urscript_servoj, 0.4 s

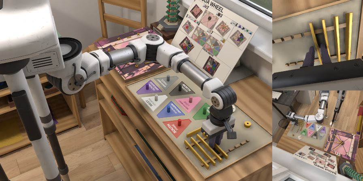R joints -25 84 93 101 97 89 2, 702 -216 25, 0 1 -100, -98 -21 0, 19. Torso joints 604. Base. Camera 243 -871 939, 19 74 -65, 96 -29 -4
servoj([-0.4446, 1.4579, 1.6172, 1.7542, 1.6876, 1.5526, 0.0426])
rq_move(211)
set_torso([0.604])
set_base([0.000, 0.000, 0.0000])

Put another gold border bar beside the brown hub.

servoj([-0.4446, 1.4604, 1.6200, 1.7594, 1.6948, 1.5507, 0.0369])
rq_move(255)
set_base([0.000, 0.000, -0.0001])
